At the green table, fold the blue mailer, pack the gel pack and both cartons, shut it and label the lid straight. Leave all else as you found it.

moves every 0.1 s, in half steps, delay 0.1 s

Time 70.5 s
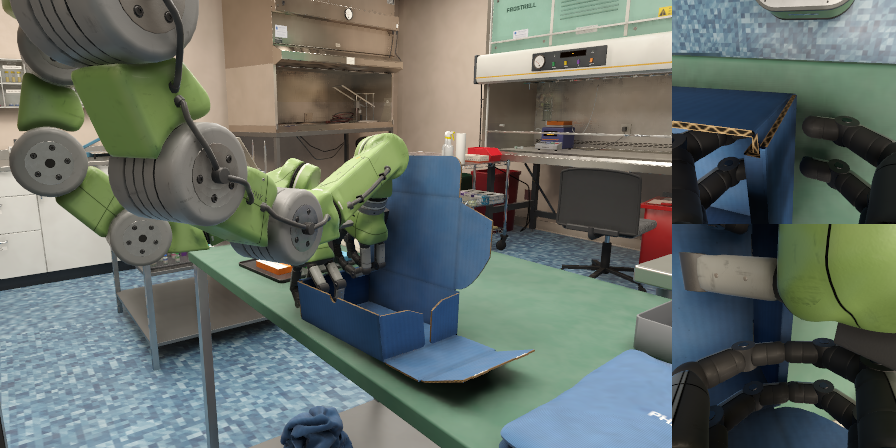C514 R507582496481592534442462572000t519495627i518506628m482508628r482498628e480540411 L491598482515596477448527581025t519521630i518479630m482479630r482521630e417553460

Ri500482491m500479490r500515491
Rt500509496i500481490m500478489
Rm500477489r500516490
R498544496t500510495i500480489m500477488r500517489
R497528498496496502500i500479489m500476488
R496514499496494502500i500479488m500476487r500518488
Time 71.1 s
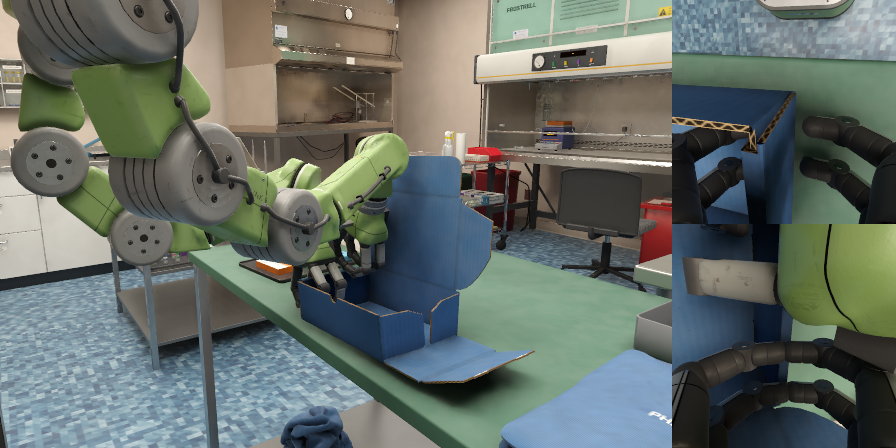C514 R507582496481592534442462572000t519495627i518506628m482508628r482498628e480540411 L491598482515596477448527581025t519521630i518479630m482479630r482521630e417553460

R494500501496494502500t500511494i500478487m500476486r500519487
R498480496t500509494i500482488m500480487r500516488 L499500502
R503456482497500500500t500498498i500497495m500494495r500502496
R514448458495502496500t500486502i500514500m500512500r500486500e504482488 L497498498505500504500t500495500i500505500m500505500r500496500e500500500
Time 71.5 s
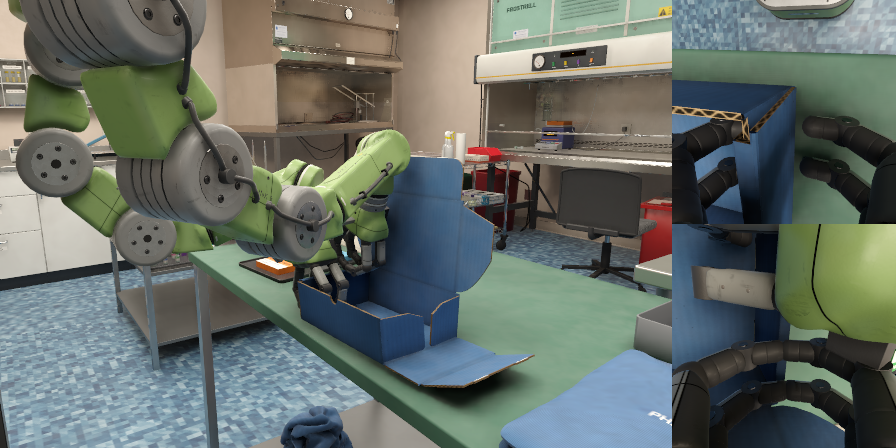C514 R507582496479593531439463570000t519495629i518504630m482506630r482496630e480539412 L492599483515596477448527581025t519521630i518479630m482479630r482521630e417553460

R528468429489504494500t500483503i500520501m500519501r500480501 L496496495514498508500
R539486412486506492500t500485503 L499496494519498512500i500505500m500505500r500496500
R543496405483508492500t500492502m500510501 L502498494522496514500t500497500i500505500m500505500r500496500
R542496407485508494500t500497501 L502498497522496514500i500505500m500505500r500496500
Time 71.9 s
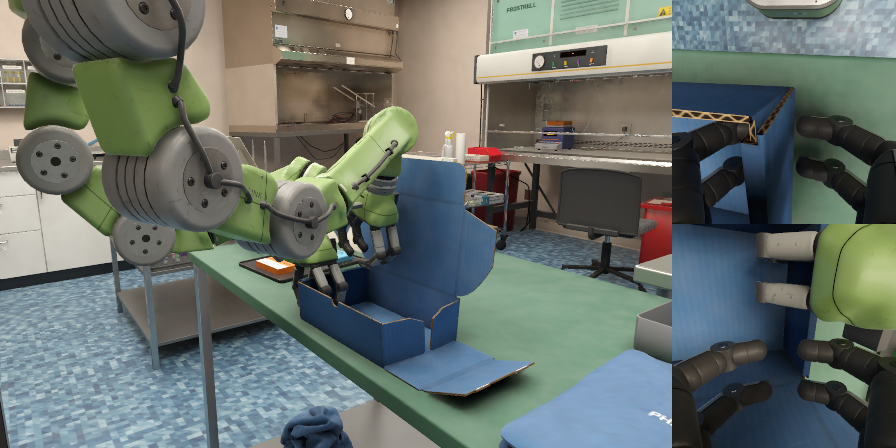C514 R513574483484595526440470574026t519478631i518521630m482521631r482479630e480538407 L491598483510598485447518582016t519516630i518484630m482484630r482517630e418553459

R542496407485508494500t500499500 L501498498521496516500t500498500i500505500m500505500r500496500
R544498408485506494500t500500498 L501498498516498512500t500503500i500505500m500505500r500496500
R544500408488504493500 L500498497i500505500m500505500r500495500
R544502408489502494500 L496500502t500500501i500501500m500501500r500499500
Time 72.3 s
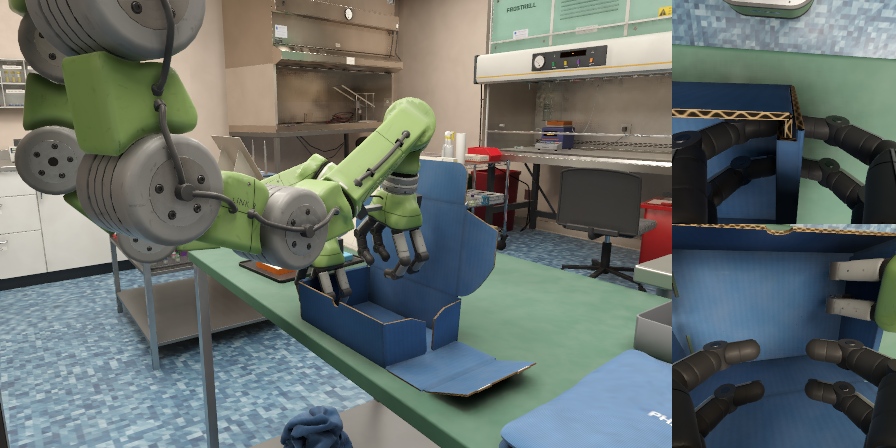C514 R522573463489598517443480580033t519475632i518524631m482524631r482476631e480538399 L492598483500600499443501582009t519515630i518489631m482489631r482514631e421551458

R545504409491502496500 L494500511t500493497i500507495m500507495r500492495
R547506407492500497500 L492500524t500488494i500515490m500515490r500484490
R547506407494500495500 L490500537500502500500t500486491i500520485m500520485r500479485
R535504429494500495500 L489500549t499488493i500519487r500480487
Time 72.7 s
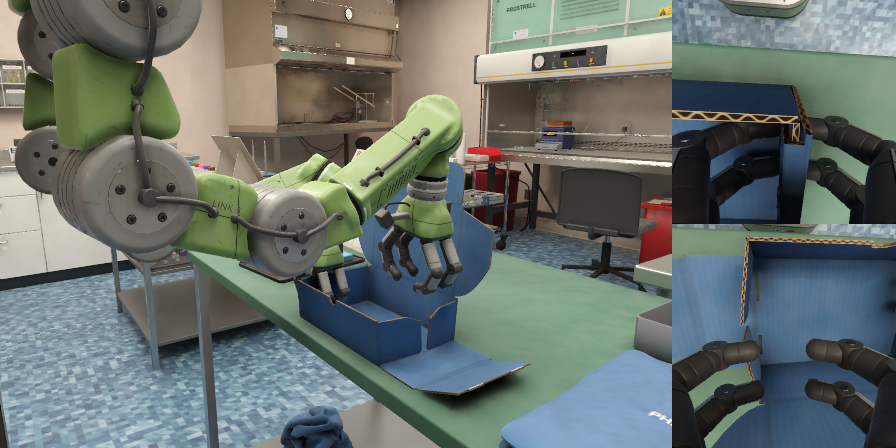C514 R530573446492599512444486582033t519475630i518524631m482524631r482476631e480537390 L491598485500600500444500583005t519513629i518492630m482491630r482512630e421551458

R515502466 L487498555500504500500
R503500492 L487498555
L486498552501502498500
L488500543503502500500
